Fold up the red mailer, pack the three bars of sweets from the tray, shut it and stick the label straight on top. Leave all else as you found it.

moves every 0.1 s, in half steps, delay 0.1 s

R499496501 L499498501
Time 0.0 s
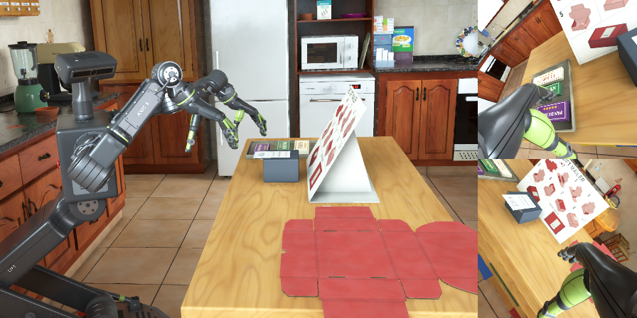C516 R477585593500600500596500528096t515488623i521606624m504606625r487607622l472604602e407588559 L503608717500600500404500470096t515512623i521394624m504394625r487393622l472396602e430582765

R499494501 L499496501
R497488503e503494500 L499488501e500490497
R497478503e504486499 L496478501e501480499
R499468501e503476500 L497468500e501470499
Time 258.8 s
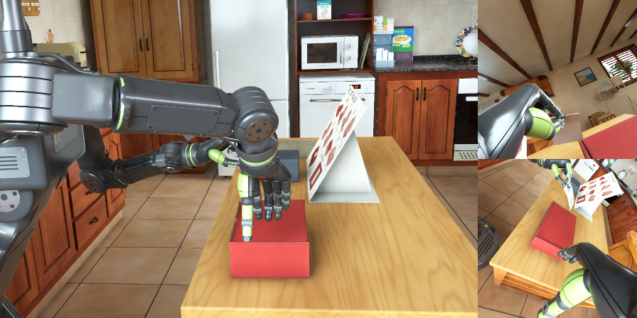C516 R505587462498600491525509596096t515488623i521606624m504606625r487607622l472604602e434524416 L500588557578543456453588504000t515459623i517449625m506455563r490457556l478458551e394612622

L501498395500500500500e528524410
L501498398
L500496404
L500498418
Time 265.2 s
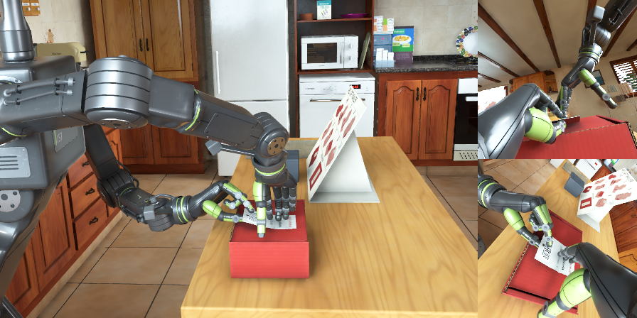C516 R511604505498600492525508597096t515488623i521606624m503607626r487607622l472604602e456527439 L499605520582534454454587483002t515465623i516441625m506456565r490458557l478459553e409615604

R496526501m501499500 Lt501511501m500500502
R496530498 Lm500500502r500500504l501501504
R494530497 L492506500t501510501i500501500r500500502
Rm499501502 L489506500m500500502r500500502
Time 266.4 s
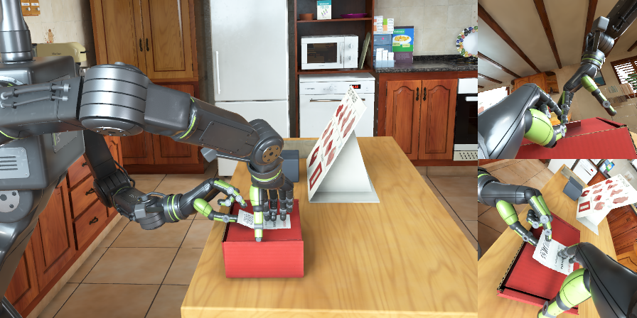C516 R510606506501600496524503597096t515488623i522606624m509608625r487607622l472604602e455529437 L493604521582534454454587482009t513471624i515437626m507457574r490460566l478461560e406616606

Rm494498503 L481506504
Rm494497503 Lt499511502
Rm494495502 Lt498501501
Rm494495502 Lt498490500
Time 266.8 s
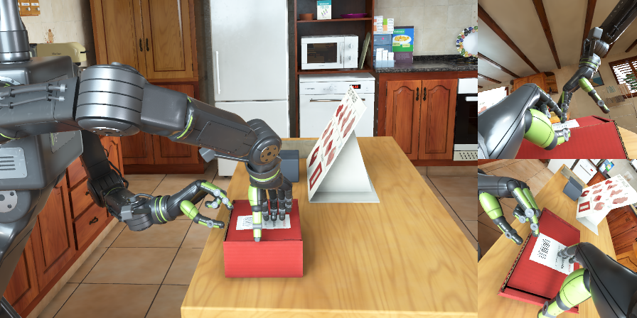C516 R510605506501600496525503597096t515488623i522606624m506610626r487607622l472604602e455529437 L487605521582534454454587483018t517480625i515438626m507457574r490460566l478461560e402616607

Rm493494502 Lt499488499
hold
Rm494493502 L506500500
L508502500t499497500
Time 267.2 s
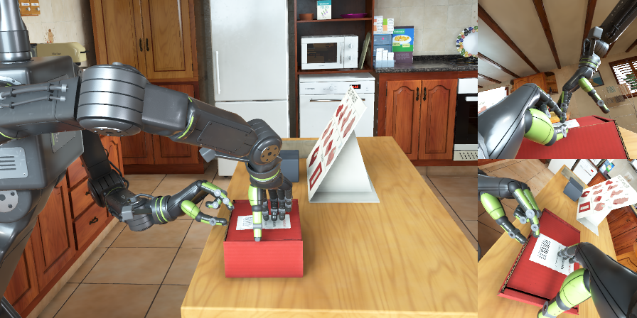C516 R510606506501600496524503597096t515488623i522606624m504609625r487607622l472604602e455530437 L487605521582534454454587483010t516472625i515438626m507457574r490460566l478461560e403616607

Rm495493502 L510502502t499497500
Rm495492502 Lt499497500
Lt499497499
Rm498491502
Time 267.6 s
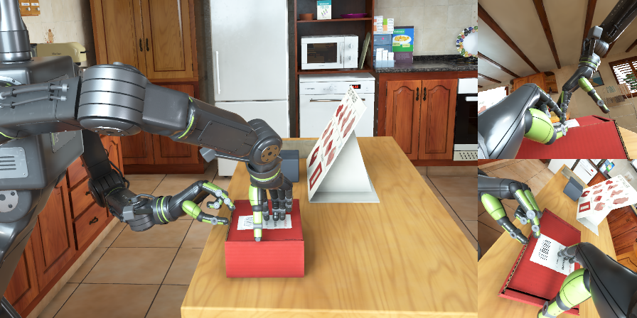C516 R510606506501600496524503597096t515488623i522606624m502609625r487607622l472604602e455529438 L487605521582534453454587483008t516470625i515438626m507457574r490460566l478461560e403616607

L504500502t499501499i500496500
Rm499490503 L494498503500500500500t498515500i499484500
L483494505t498531499i499473500
R499516493m499489503 L476486528t500537499i500466499
R497506494 L481478556t501527498i501473498
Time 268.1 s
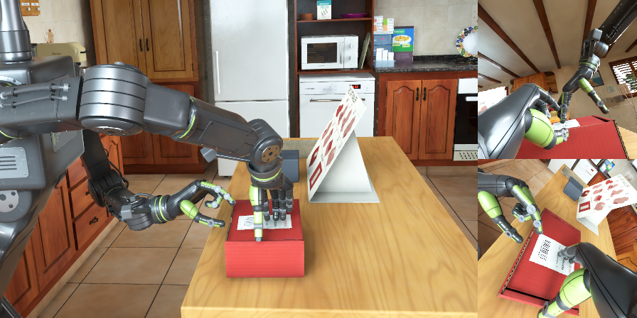C516 R510606506501600496524504597096t515488623i522606624m503609624r487607622l472604602e455529438 L486605522582534453454587483031t514485625i515421626m507457574r490460566l478461560e402616608

R493494498489500505500m499488504 L493472578504504504500t501514498
R483482502491498505500m499488503 L503470588510508510500e498458595
R466482505m501492502 L513472584516512515500e519444603
R455488504m501502499e488468493 L522474576521514519500e536428603
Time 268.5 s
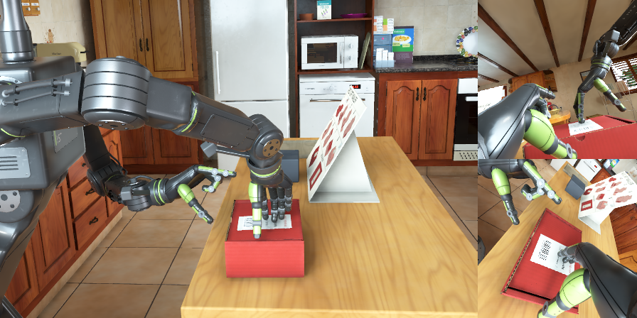C516 R509604506498600493523508597096t515488623i522606624m502599628r487607622l472604602e455527438 L484600537579539452450585488071t515512623i516394624m507457574r490460566l478461560e398611624

R448496502m502508498 L526476572523516522500e548410601
R450498503 L526478569523518522500e551392598
R458506501m501505499 L529480569525518523500
R470512500 L529480569525518523500
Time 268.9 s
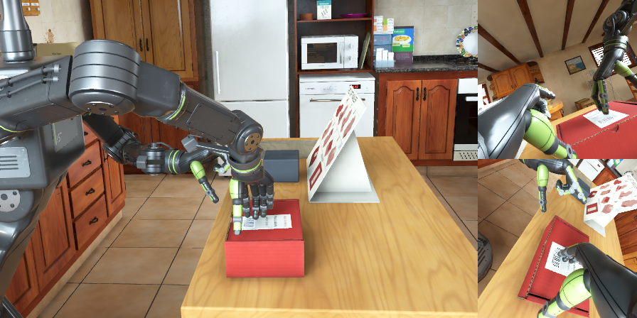C516 R499603507498600491523509597096t515488623i522606624m504604626r487607622l472604602e452521436 L489596553565558452437577509072t515512623i516394624m507457574r490460566l478461560e408592646

R483516499 L529478569525516523500
R493518498 L529480569523516525500
R496514498 L525480562520516522500
Rm500501500 L524482555518514519500
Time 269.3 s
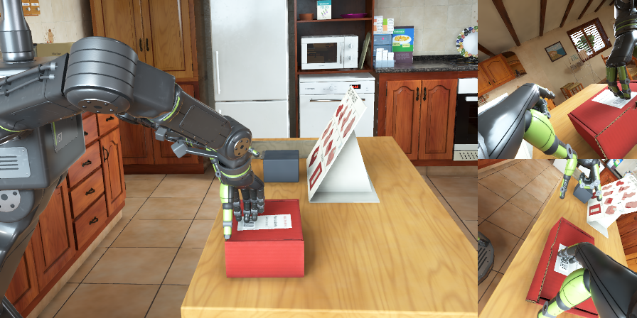C516 R495605508499600492523508597096t515488623i522606624m504605625r487607622l472604602e451520435 L495593568547577458428562531072t515512623i516394624m507457574r490460566l478461560e413566659

Rm500502500 L522484547516512518500
R497502497 L523484545515510516500
R497494497 L520486542516510515500
R496486498496500501500 L517486542516512515500
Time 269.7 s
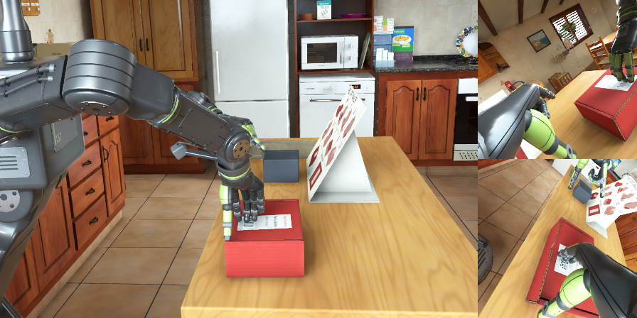C516 R495605507499600493523507597096t515488623i522606624m504606625r487607622l472604602e451521434 L500591579533587464424547545072t515512623i516394624m507457574r490460566l478461560e415548663

R497462500 L517484544516512515500
R497438497500502500500 L518482546515512516500
R499432479504510499500m500499500 L513486534514512515500
R500442456507518496500 L508488520510508510500
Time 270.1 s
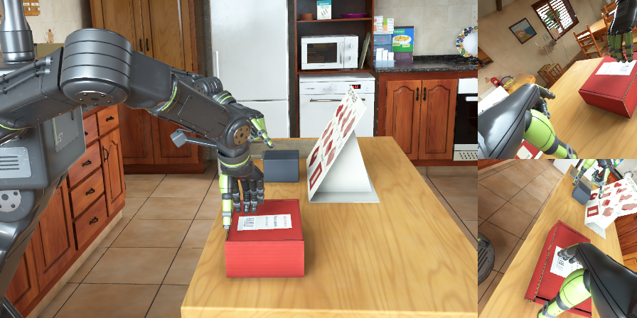C516 R495598507498600492524509597096t515488623i522606624m504607625r487607622l472604602e449517434 L505589590520594473423532556072t515512623i516394624m507457574r490460566l478461560e417541662

R502460435511526495500 L501494507504504504500
R504480422514532495500 L500496500
R503490418514536495500
R504492419516536493500e431534435
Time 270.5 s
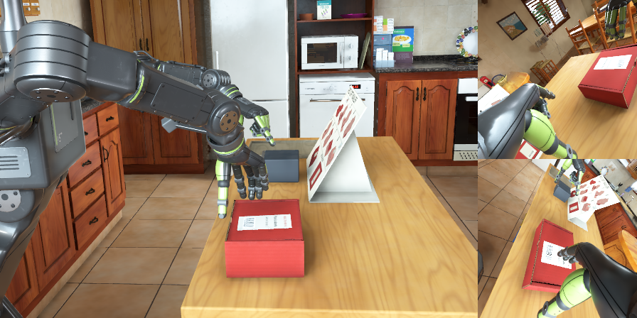C516 R496589495501600500542500591096t515488623i522606624m504606625r487607622l472604602e437515422 L506588593515596476425527560072t515512623i516394624m507457574r490460566l478461560e419540662

R503492421516536493500e430554437
R503494421514534495500e430558445
R503492421514534495500e431558455
R503492421514536495500e429556462 L497498500
